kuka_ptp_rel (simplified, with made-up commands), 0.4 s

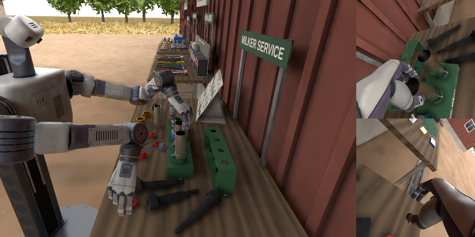R joints 105 28 -117 96 -96 103 -40, 540 -217 100, -11 -2 -99, 19 -98 0, 36, tips 15 21 125, 24 72 126, 6 72 125, -10 40 66, -22 39 59. L joints 62 39 -41 99 61 -85 13, 613 180 184, 1 0 -100, -87 50 -1, 36, tips 15 -21 124, 21 -72 126, 4 -73 126, -12 -65 122, -28 -67 109. Torso joints 589. Base. Camera 797 -680 641, -20 88 -43, 97 22 1

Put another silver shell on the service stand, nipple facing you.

R: GRIP(36.2)
L: PTP_REL {A1 -0.38, A2 0.17, A3 0.00, A4 0.14, A5 -0.10, A6 0.30, A7 -0.06}
L: GRIP(40.7)
L: SET_thumb({thumb_x -2.0, thumb_y 30.4, thumb_z 7.5})
L: SET_index({index_x 0.5, index_y -19.9, index_z 4.0})
L: SET_middle({middle_x -0.1, middle_y -13.9, middle_z 3.1})
L: SET_ring({ring_x 0.0, ring_y -3.6, ring_z 0.0})
L: SET_little({little_x -0.1, little_y -3.7, little_z 0.0})
